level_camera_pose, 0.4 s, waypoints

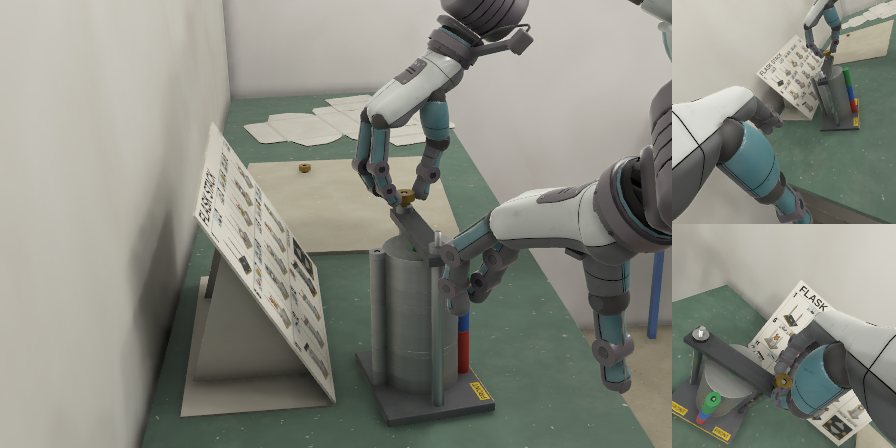R 74 374 1086, 1 100 0, -96 1 -28, 17, tips 22 41 153, 33 79 154, 9 77 154. L 154 357 670, -4 97 22, 69 19 -70, 119, tips 22 14 152, 30 -130 154, 6 -130 154. Base. Camera 620, -1 36 93, 100 4 0
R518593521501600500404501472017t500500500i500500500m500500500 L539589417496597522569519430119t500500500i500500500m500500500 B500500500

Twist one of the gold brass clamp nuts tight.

R518593521501600500416500554002t501513496i499493498m500493497 L539590417496597523569519430119
